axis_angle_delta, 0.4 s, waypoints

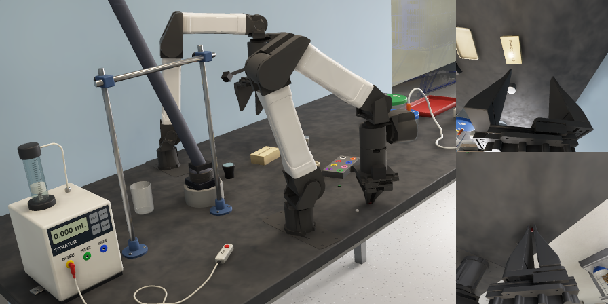R 256 -323 12, -1 0 -100, 84 -55 -1, 7. L 286 165 150, -3 1 -100, -3 100 1, 75. Camera -646 -1149 573, 51 80 -32, 82 -57 -11

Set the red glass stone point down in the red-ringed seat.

right position: -0.1 0.1 0.1; rotation: 0.59 0.79 0.16 0.4; gripper: 0.2
left position: 0.0 0.0 0.0; rotation: 0.69 0.46 -0.55 0.1
